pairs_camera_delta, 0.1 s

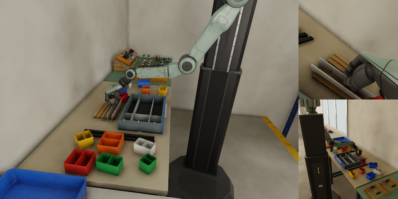R -245 39 1280, -5 90 43, -99 -9 8, 0, tips 20 48 148, 31 64 150, 8 65 149, -13 49 72. Base. Camera 653, 4 -90 -43

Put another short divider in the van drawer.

position x=+2 y=-19 z=-9 rotation rx=+0.0 ry=+0.0 rz=-0.1 thumb thumb_x=+2 thumb_y=+15 thumb_z=-5 index index_x=-2 index_y=-9 index_z=-3 middle middle_x=+0 middle_y=-5 middle_z=-3 ring ring_x=+0 ring_y=+1 ring_z=-2 | base forward=+0 left=+0 turn_left=+0.0
